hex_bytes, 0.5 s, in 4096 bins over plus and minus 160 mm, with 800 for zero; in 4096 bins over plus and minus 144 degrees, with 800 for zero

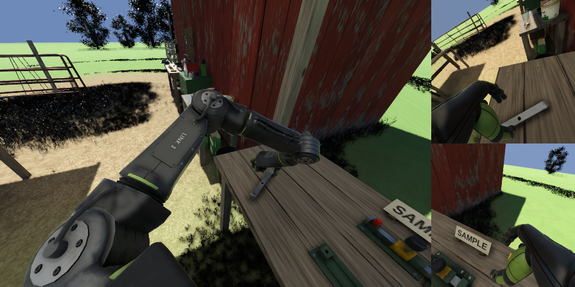R 698 378 37, -18 86 47, 88 -8 48, 60, tips 15 9 125, 24 83 125, 6 83 125, -10 40 66, -22 39 59. L 206 441 424, 12 98 13, 76 0 -65, 57, tips 15 -10 124, 24 -82 125, 6 -81 125, -10 -40 66, -21 -39 60. Base. Head 41 35. Camera 548, 0 58 81, 100 0 0

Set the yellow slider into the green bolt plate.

3CAACE9747FA7B289A83080083F8007FF7B78007FF7C98018008008008008008007DA7FD8EC8008008009248007B77FF8008568007FF855800800800800800800800800800800800800
